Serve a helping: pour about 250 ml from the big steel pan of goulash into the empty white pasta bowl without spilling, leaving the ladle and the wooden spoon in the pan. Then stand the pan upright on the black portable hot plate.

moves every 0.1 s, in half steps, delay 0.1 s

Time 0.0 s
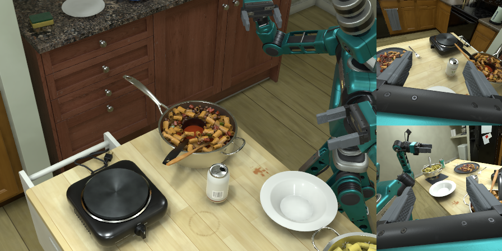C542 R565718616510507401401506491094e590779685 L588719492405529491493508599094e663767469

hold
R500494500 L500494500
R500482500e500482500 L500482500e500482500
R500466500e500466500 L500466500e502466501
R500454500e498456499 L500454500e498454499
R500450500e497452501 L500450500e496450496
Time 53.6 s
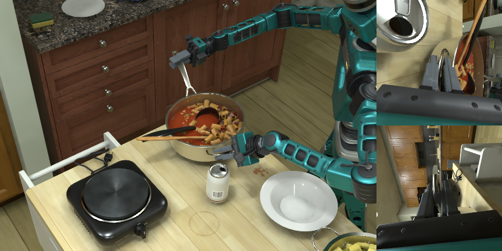C542 R489767630420506441495598517013e599756698 L527784535428559536476430567011e615732463

hold
hold
hold
hold
hold
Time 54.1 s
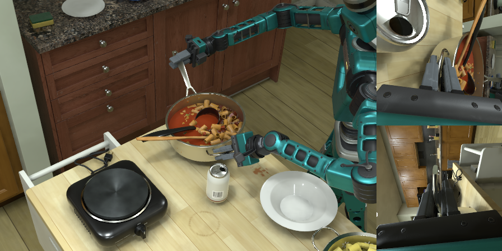C542 R489767630420506441495598517013e599756698 L527784535428559536476430567011e615732463

hold
hold
hold
hold
hold
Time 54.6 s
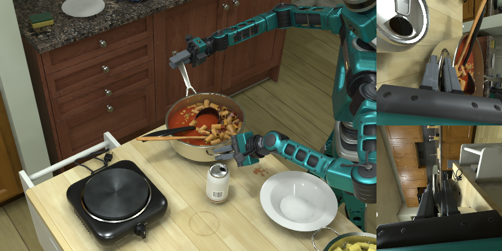C542 R489767630420506441495598517013e599756698 L527784535428559536476430567011e615732463

hold
hold
hold
hold
hold
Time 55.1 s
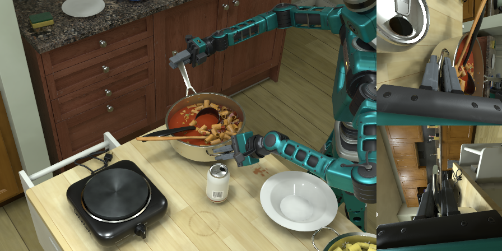C542 R489767630420506441495598517013e599756698 L527784535428559536476430567011e615732463

hold
hold
hold
hold
hold
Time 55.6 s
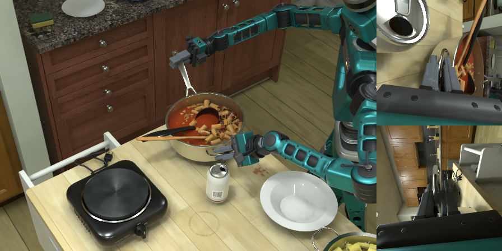C542 R489767630420506441495598517013e599756698 L527784535428559536476430567011e615732463

hold
hold
hold
hold
hold
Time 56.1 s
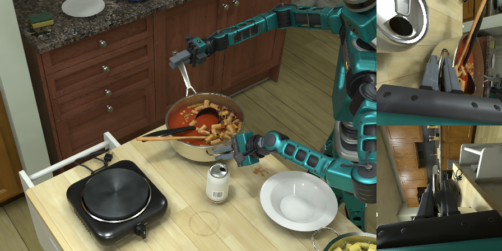C542 R489767630420506441495598517013e599756698 L527784535428559536476430567011e615732463

hold
hold
hold
hold
hold
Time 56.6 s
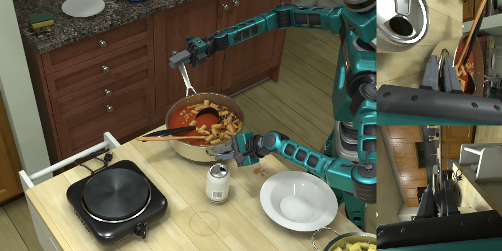C542 R489767630420506441495598517013e599756698 L527784535428559536476430567011e615732463

hold
hold
hold
hold
hold
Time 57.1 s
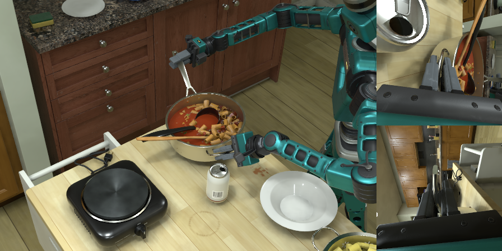C542 R489767630420506441495598517013e599756698 L527784535428559536476430567011e615732463

hold
hold
hold
hold
hold
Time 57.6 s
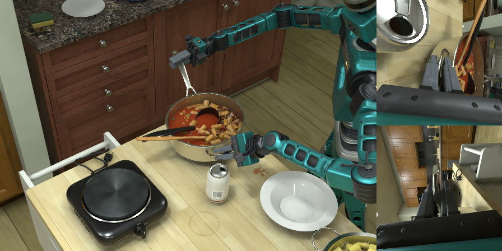C542 R489767630420506441495598517013e599756698 L527784535428559536476430567011e615732463

hold
hold
hold
hold
hold
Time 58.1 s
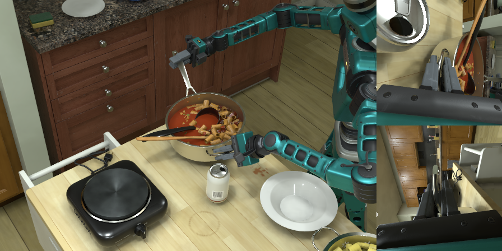C542 R489767630420506441495598517013e599756698 L527784535428559536476430567011e615732463

hold
hold
hold
hold
hold
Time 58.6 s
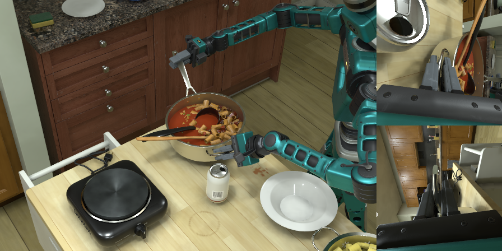C542 R489767630420506441495598517013e599756698 L527784535428559536476430567011e615732463

hold
hold
hold
hold
hold
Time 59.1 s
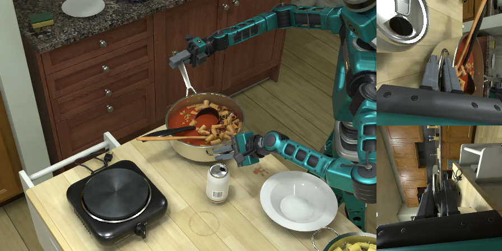C542 R489767630420506441495598517013e599756698 L527784535428559536476430567011e615732463

hold
hold
hold
R504482496 L504480504
R504476496 L504476504
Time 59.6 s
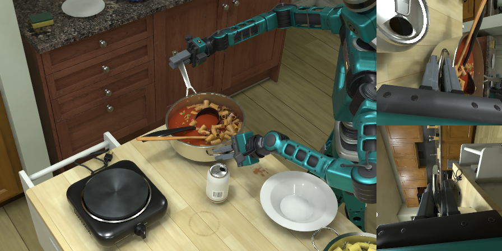C542 R489767630420506441495598517013e599756698 L527784535428559536476430567011e615732463

R504468496 L503468504
R504462496495502502500 L503460504501502503500
R505452494 L502450501
R508442493496502504500 L502442501501502503500
R509434491 L503436499
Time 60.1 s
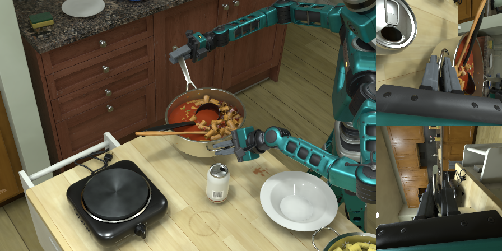C542 R490760630419505442495599516013e598752700 L527777535428558536477430567011e617732462

R513430488496502504500 L503430495500504504500
R517428484496502504500 L504426488
R522428480494502504500 L505424482500504504500
R526428475494504504500 L507428477500506504500
R531434471496504504500 L512434472502506505500
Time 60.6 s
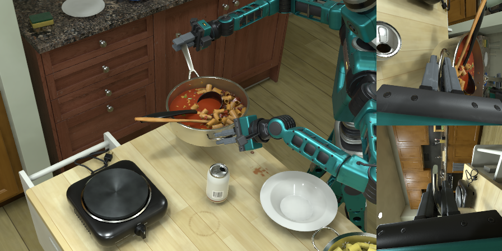C542 R493744627417503444492598516013e597742702 L527761530427557538481430569011e622732461

R538442465496504504500 L518442469502506505500
R544450462496504504500 L523450464500504504500
R550458458496502504500 L529458461502504505500e545524500
R556464457496502504500 L534466459502506505500e551530501
R559468454497502505500 L539474459503506504500e552528504
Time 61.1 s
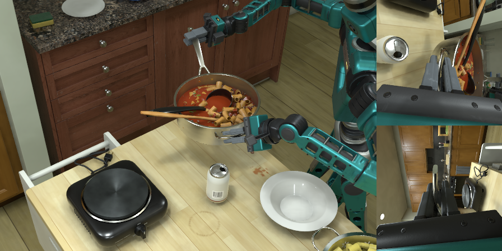C542 R502734619415500448491598516013e598735703 L531752521427555541486429569011e633736461

R561474455497502505500 L543480459503504504500e555528507
R564480454496502503500 L548486459503504504500e559530512
R566482453496502503500e488512487 L549490460503504504500e557532516
R568484454498502504500e486516484 L551492461503504504500e554532518
R567488456498502504500e481510479 L551492461502504501500e551532519
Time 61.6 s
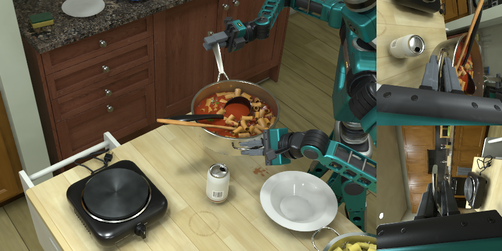C542 R519731606412499452489598518013e596734702 L544750507428552545491428569011e650745464

R566484455e479504476 L551492461504504502500
R564486454497500505500e474502471 L551494461503504504500
R563486456497502505500 L548496464503504504500
R560486457500502504500 L544500466505504503500
R556484461500500504500 L541500472505504503500
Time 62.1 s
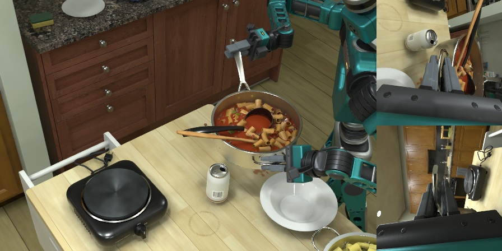C542 R536730595411498455488597520013e590736695 L557752495428550549495426568011e663754470

R551488465500500504500 L538500474505504503500
R544488471 L531500480
R535488475498500504500 L526502484504504502500
R528488480497500505500 L521500490505504503500
R522490484497500505500 L516500495
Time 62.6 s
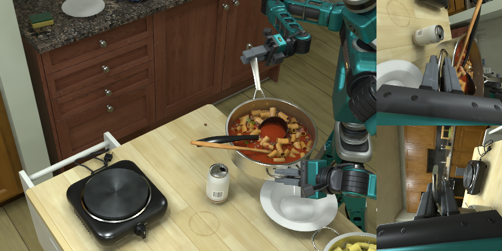C542 R547729587410498456486596524013e583735684 L565756488429547552498424565011e670759476

R514490489498500504500 L512496499
R510490494 L507494504502502501500
hold
hold
hold
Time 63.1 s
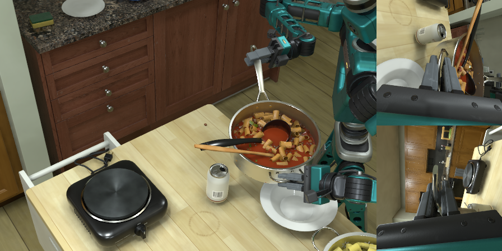C542 R550729585410498457485595526013e581735681 L566757487428545553499423564011e671760478

hold
hold
hold
hold
hold
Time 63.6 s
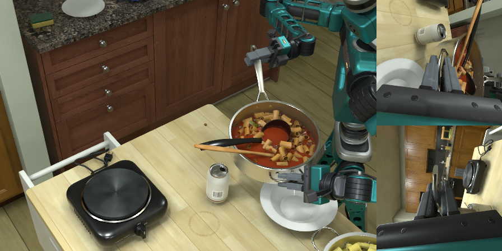C542 R550729585410498457485595526013e581735681 L566757487428545553499423564011e671760478

hold
hold
hold
hold
hold
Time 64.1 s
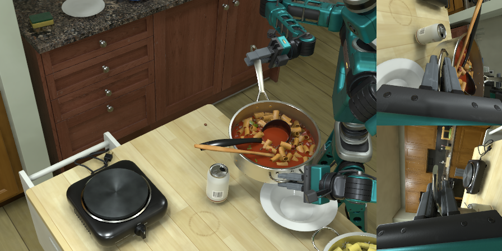C542 R550729585410498457485595526013e581735681 L566757487428545553499423564011e671760478

hold
hold
hold
hold
hold
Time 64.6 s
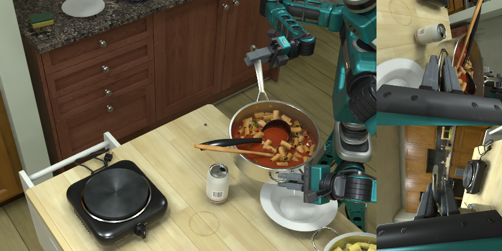C542 R550729585410498457485595526013e581735681 L566757487428545553499423564011e671760478

hold
hold
hold
hold
hold
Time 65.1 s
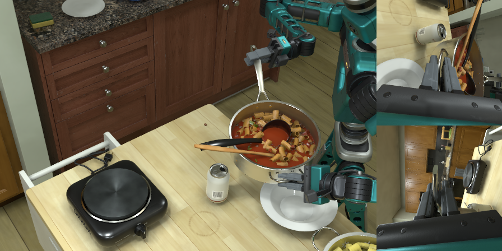C542 R550729585410498457485595526013e581735681 L566757487428545553499423564011e671760478

hold
hold
hold
hold
hold
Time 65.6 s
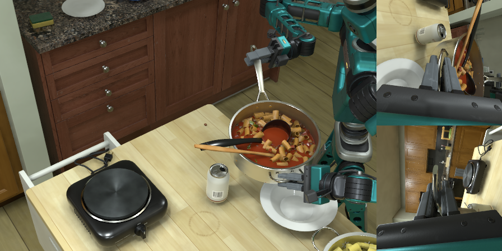C542 R550729585410498457485595526013e581735681 L566757487428545553499423564011e671760478

hold
hold
hold
hold
hold
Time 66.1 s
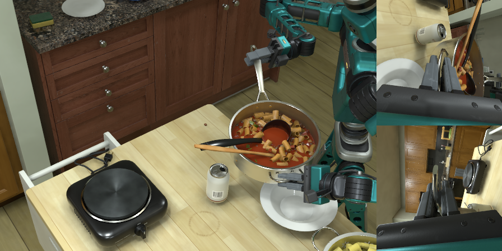C542 R550729585410498457485595526013e581735681 L566757487428545553499423564011e671760478

hold
hold
hold
hold
hold
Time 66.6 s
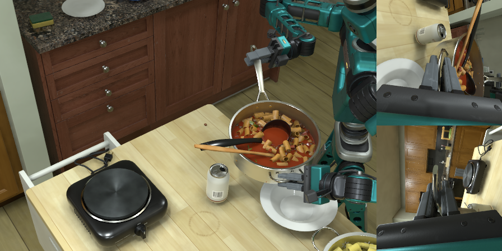C542 R550729585410498457485595526013e581735681 L566757487428545553499423564011e671760478

hold
hold
hold
hold
hold
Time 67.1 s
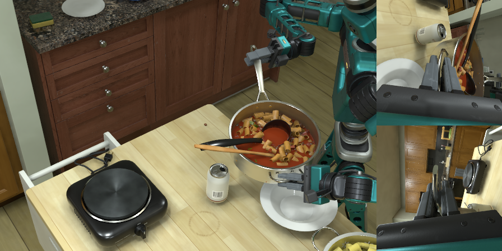C542 R550729585410498457485595526013e581735681 L566757487428545553499423564011e671760478

hold
hold
hold
R504488497 L504488506502500501500
R505488498496498504500
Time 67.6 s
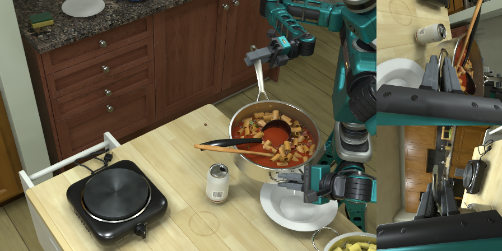C542 R550729585410498457485595526013e581735681 L566757487428545553499423564011e671760478

R505486498495498506500 L503490508503500504500
R504486500496498507500 L504492511
R506484501497498510500 L504492513503500504500
R508482502497498510500 L504494513504500506500
R507480499496498512500 L504494513505500507500
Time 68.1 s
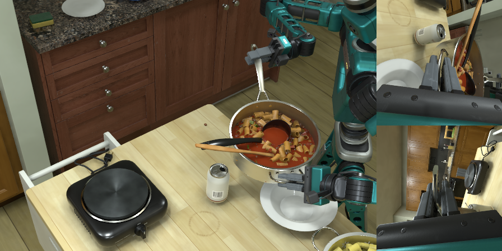C542 R550728585411495455481594527013e582734681 L567758487427542553500422563011e673762479

R507480499497496514500 L504496513505500507500e503520515
R509480500499496515500 L505496516505500507500
R509480500499496515500 L507498517504500509500
R509480500499496515500 L507496517504500509500e522488509
R509480500497496514500 L505496516505500507500e532456498
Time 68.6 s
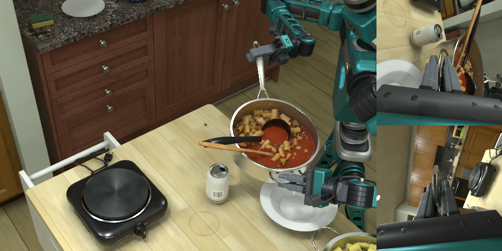C542 R551726586413488453472591529014e583734683 L567760489423536553505420560011e674767484

R509482500497496514500 L506496514505500507500e530448495
R508484497496496512500 L505494512504500506500e525454495
R507484499497496510500 L504494511503500504500e516464495
R507484499 L504494511503500504500e511470496
R505486498496498507500 Le508478497
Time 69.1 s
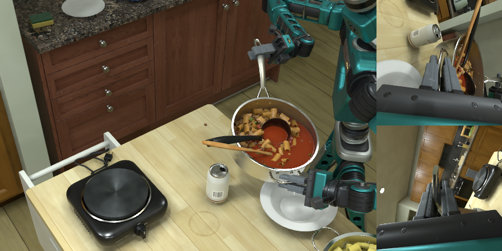C542 R553724586416481450462587530014e584733685 L568762491420529553509419558011e681757484

R505488498 L504490509
hold
Le502492496
hold
hold
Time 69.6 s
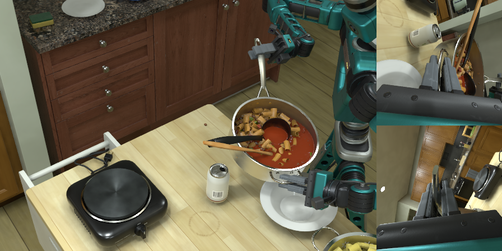C542 R553723586416480449461587531014e584733686 L568763491420528553509419558011e683755484

hold
hold
hold
hold
hold
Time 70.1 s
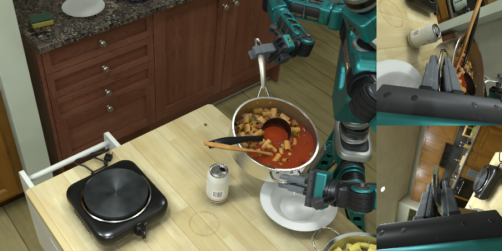C542 R553723586416480449461587531014e584733686 L568763491420529553509419558011e683754484

hold
hold
hold
hold
hold
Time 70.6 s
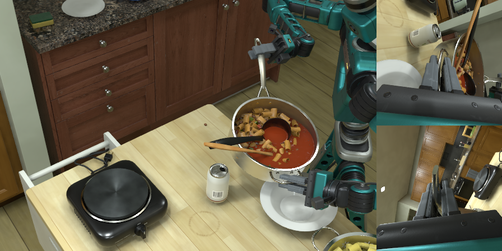C542 R553723586416480449461587531014e584733686 L568763491420529553509419558011e683754484

hold
hold
hold
hold
hold
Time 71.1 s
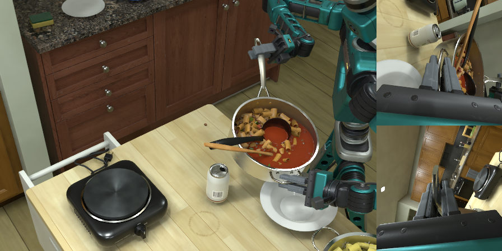C542 R553723586416480449461587531014e584733686 L568763491420529553509419558011e683754484

hold
hold
hold
hold
hold
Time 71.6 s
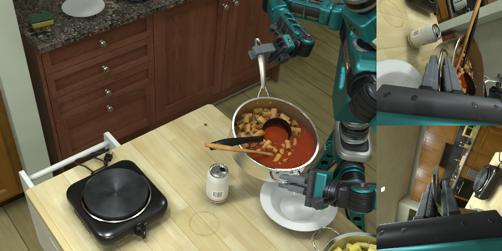C542 R553723586416480449461587531014e584733686 L568763491420529553509419558011e683754484

hold
hold
hold
hold
hold
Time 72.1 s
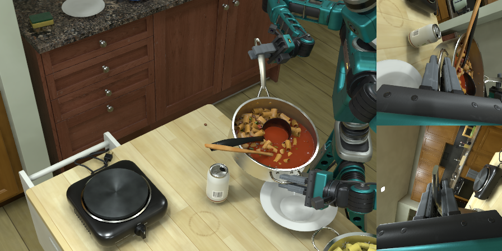C542 R553723586416480449461587531014e584733686 L568763491420529553509419558011e683754484

hold
hold
hold
hold
hold
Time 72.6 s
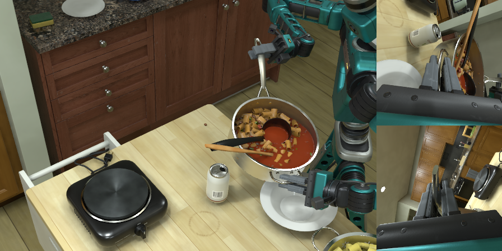C542 R553723586416480449461587531014e584733686 L568763491420529553509419558011e683754484

hold
hold
hold
hold
hold
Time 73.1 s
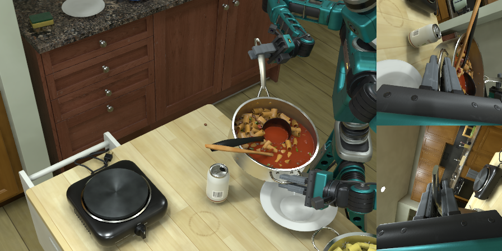C542 R553723586416480449461587531014e584733686 L568763491420529553509419558011e683754484

hold
hold
hold
hold
hold
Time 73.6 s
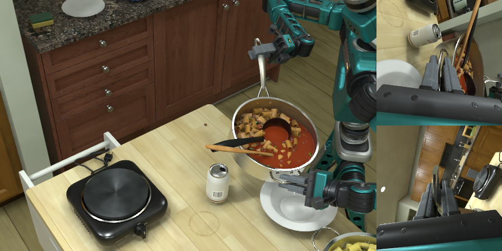C542 R553723586416480449461587531014e584733686 L568763491420529553509419558011e683754484

hold
hold
hold
hold
hold
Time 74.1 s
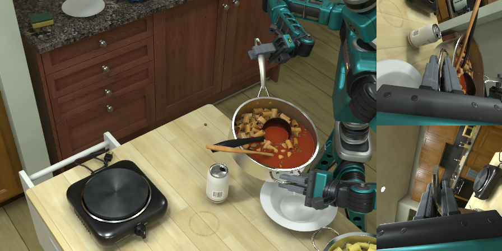C542 R553723586416480449461587531014e584733686 L568763491420529553509419558011e683754484

hold
hold
hold
hold
hold
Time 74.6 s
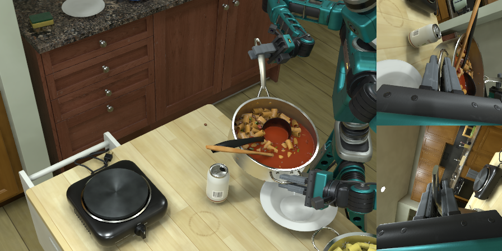C542 R553723586416480449461587531014e584733686 L568763491420529553509419558011e683754484

hold
hold
hold
hold
hold
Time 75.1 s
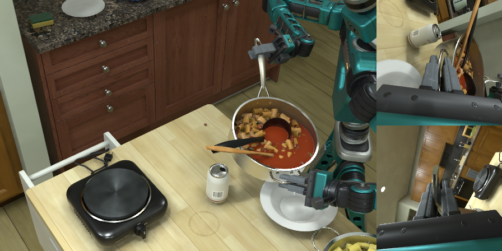C542 R553723586416480449461587531014e584733686 L568763491420529553509419558011e683754484

hold
hold
hold
hold
hold
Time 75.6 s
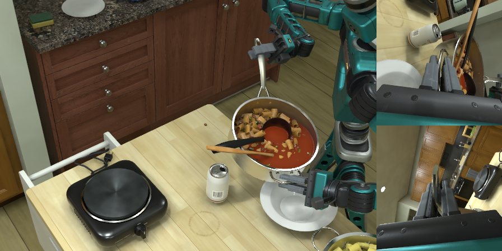C542 R553723586416480449461587531014e584733686 L568763491420529553509419558011e683754484

hold
hold
hold
hold
hold
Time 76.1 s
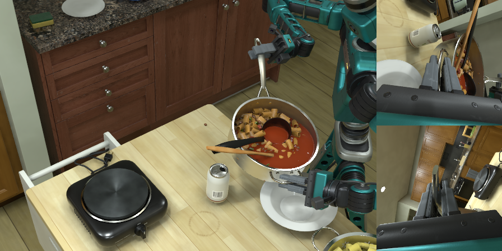C542 R553723586416480449461587531014e584733686 L568763491420529553509419558011e683754484

hold
hold
hold
hold
hold
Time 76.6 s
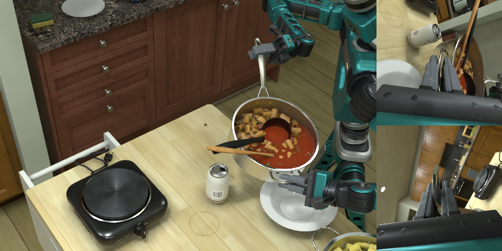C542 R553723586416480449461587531014e584733686 L568763491420529553509419558011e683754484

hold
hold
hold
hold
hold
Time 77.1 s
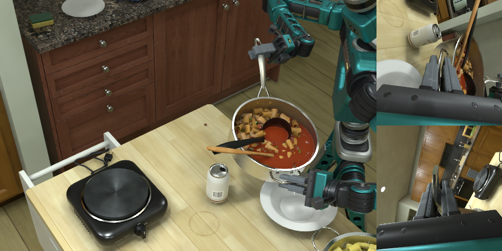C542 R553723586416480449461587531014e584733686 L568763491420529553509419558011e683754484

hold
hold
hold
hold
hold
